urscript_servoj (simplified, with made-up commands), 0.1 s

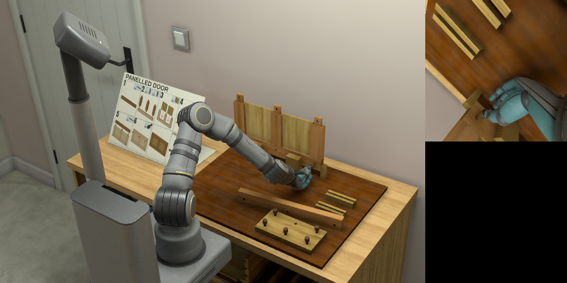R joints -26 50 -48 114 -45 -41 -120, 594 -114 51, 100 0 -3, -3 1 -100, 14, tips 13 24 104, 20 54 105, 5 47 103. Torso joints 573. Base. Camera -887 -927 1269, 65 53 -54, 60 -80 -6
servoj([-0.4521, 0.8705, -0.8335, 1.9821, -0.7791, -0.7220, -2.0859])
rq_move(210)
set_thumb([0.013, 0.024, 0.104])
set_index([0.020, 0.054, 0.105])
set_middle([0.005, 0.047, 0.103])
set_torso([0.573])
set_base([0.000, 0.000, 0.0000])

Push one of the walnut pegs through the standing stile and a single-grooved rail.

servoj([-0.4124, 0.8422, -0.7963, 1.8937, -1.0546, -0.5970, -1.8689])
rq_move(175)
set_thumb([0.013, 0.022, 0.104])
set_index([0.020, 0.056, 0.105])
set_middle([0.006, 0.065, 0.106])
set_base([0.000, 0.000, -0.0003])
